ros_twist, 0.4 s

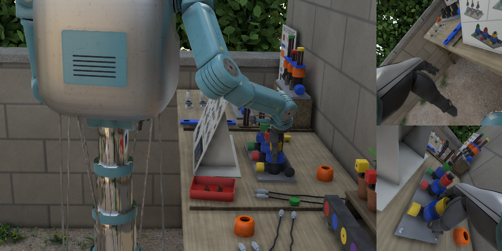R 97 -511 72, 0 0 -100, 99 -12 0, 53, tips 15 12 124, 21 81 125, 4 80 126. L 282 -35 94, 0 0 -100, -100 0 0, 96, tips 15 12 123, 21 -106 124, 4 -106 125. Base. Camera -1495 -415 670, 94 11 -31, 13 -99 2

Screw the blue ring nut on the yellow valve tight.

right_twist: {linear: {x: 0.001, y: 0.000, z: 0.000}, angular: {x: 0.00, y: 0.00, z: 0.73}}
right_gripper: {position: 0.061}
right_thumb: {thumb_x: -0.001, thumb_y: -0.011, thumb_z: 0.000}
right_index: {index_x: 0.001, index_y: 0.013, index_z: 0.000}
right_middle: {middle_x: 0.000, middle_y: 0.011, middle_z: 0.001}
left_twist: {linear: {x: 0.000, y: 0.000, z: 0.000}, angular: {x: 0.00, y: 0.00, z: 0.00}}
left_gripper: {position: 0.096}
left_thumb: {thumb_x: 0.000, thumb_y: 0.000, thumb_z: 0.000}
left_index: {index_x: 0.000, index_y: 0.000, index_z: 0.000}
left_middle: {middle_x: 0.000, middle_y: 0.000, middle_z: 0.000}
cmd_vel: {linear: {x: 0.000, y: 0.000}, angular: {z: 0.000}}
